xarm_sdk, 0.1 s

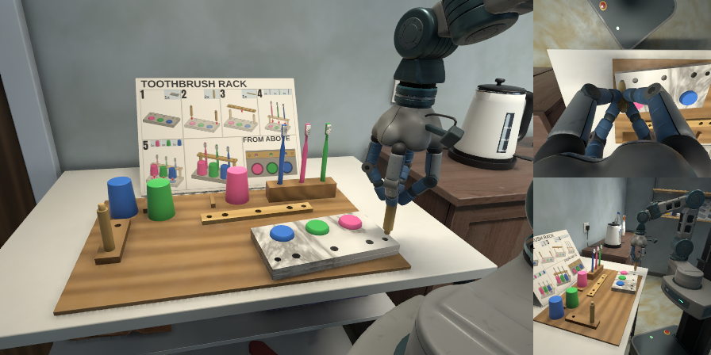R 249 -262 887, 0 0 -100, 99 13 0, 11, tips 0 -14 156, 16 0 157, 0 16 157, -15 0 156. Base. Camera 87 300 1147, 58 -71 -40, -77 -64 3
arm.set_servo_cartesian([249.2, -262.5, 887.2, 179.8, -0.2, 97.7])
arm.set_gripper_position(60)
arm.move_thumb(0.0, -14.0, 156.2)
arm.move_index(15.6, 0.0, 156.6)
arm.move_middle(0.0, 16.2, 157.0)
arm.move_ring(-14.6, 0.0, 156.4)
base.move(0.0, 0.0, 0.0)

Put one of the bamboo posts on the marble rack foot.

arm.set_servo_cartesian([249.0, -261.9, 883.4, 180.0, -0.1, 97.6])
arm.set_gripper_position(0)
arm.move_thumb(0.0, 6.0, 144.2)
arm.move_index(-15.4, 0.0, 135.4)
arm.move_middle(0.0, -16.1, 134.4)
arm.move_ring(15.3, 0.0, 135.4)
base.move(0.1, 0.0, 0.0)
